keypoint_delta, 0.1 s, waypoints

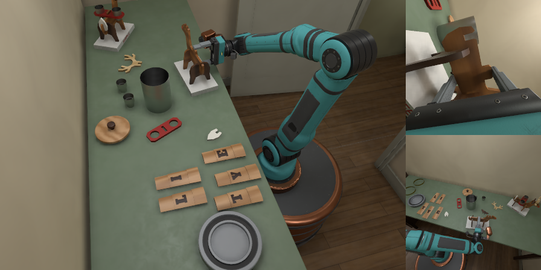R -28 782 1043, -92 0 -38, 0 -100 0, 79. Camera 894, 0 78 62, 100 0 0

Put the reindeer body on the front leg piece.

R500505500501493500499513499
